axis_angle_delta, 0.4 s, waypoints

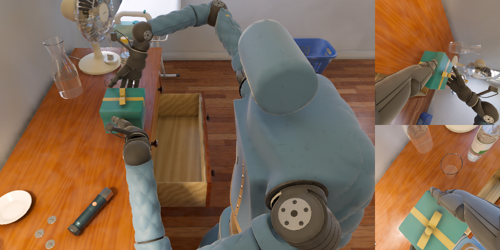R 535 -290 590, 18 83 -54, 24 -56 -79, 16, tips 71 88 86, 30 116 116, 6 124 124, -19 117 118. L 469 -169 631, -19 -95 26, -53 32 78, 28, tips 58 -103 74, 33 -143 96, 6 -153 102, -22 -146 95. Camera 312 503 1184, 0 -73 -69, -100 1 0

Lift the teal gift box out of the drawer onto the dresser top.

right position: 1.4 0.7 -3.1; rotation: 0.93 -0.30 0.21 1.2; gripper: 1.2; thumb: 0.0 0.0 0.1; index: 0.0 -0.1 0.1; middle: 0.0 -0.7 0.3; ring: 0.1 -0.7 0.2
left position: 1.2 0.2 -3.1; rotation: -0.99 0.03 -0.12 1.5; gripper: 2.6; thumb: 0.1 0.0 0.0; index: 0.0 -0.1 -0.1; middle: 0.0 0.4 0.5; ring: 0.0 0.1 0.1
